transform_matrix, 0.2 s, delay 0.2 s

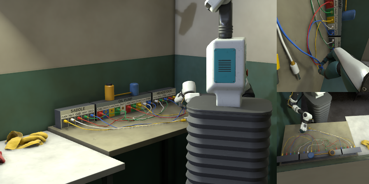R 263 -481 875, -27 -63 -73, 92 -39 0, 2, tips 15 36 125, 16 61 126, 7 44 65, -10 42 58, -22 41 52. Base. Camera -134 1804 1442, 29 -94 -20, -96 -29 -1
matrix: 0.281 0.922 -0.267 0.263 0.675 -0.388 -0.628 -0.481 -0.682 -0.003 -0.731 0.875; gripper: 0.002; thumb: 0.015 0.036 0.125; index: 0.016 0.061 0.126; middle: 0.007 0.044 0.065; ring: -0.010 0.042 0.058; little: -0.022 0.041 0.052
base: 0.000 0.000 0.000

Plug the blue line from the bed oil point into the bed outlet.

matrix: 0.075 0.994 -0.073 0.339 0.728 -0.105 -0.678 -0.428 -0.682 -0.002 -0.732 0.896; gripper: 0.000; thumb: 0.016 0.043 0.122; index: 0.016 0.054 0.124; middle: 0.007 0.044 0.066; ring: -0.010 0.042 0.059; little: -0.021 0.041 0.053
